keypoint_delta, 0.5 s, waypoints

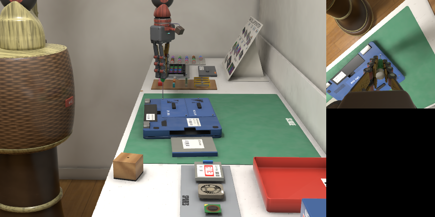R -3 377 1765, 0 100 -1, 61 1 79, 13. Base. Camera 511, 0 28 96, 100 1 0

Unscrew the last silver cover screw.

R500497499500500518497500481 B500500500
